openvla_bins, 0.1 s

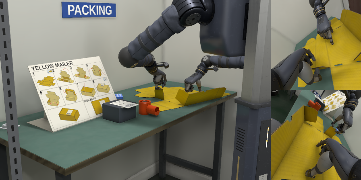R 333 32 1893, -2 97 24, -90 9 -43, 65, tips 17 -9 122, 15 98 125, 6 43 74, -10 40 67, -22 39 59. L 145 -6 1842, 5 95 32, -55 29 -78, 16, tips 17 -25 107, 17 -69 108, 6 -44 75, -10 -40 66, -22 -39 60. Base. Camera 486, 0 -97 -23

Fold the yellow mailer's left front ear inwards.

128 128 128 128 128 128 132 127 128 129 128 128 128 128 128 128 128 128 128 128 128 128 135 128 134 128 128 128 42 128 128 128 128 128 128 128 128 128 128 128 128 128 128 128 128 128 128
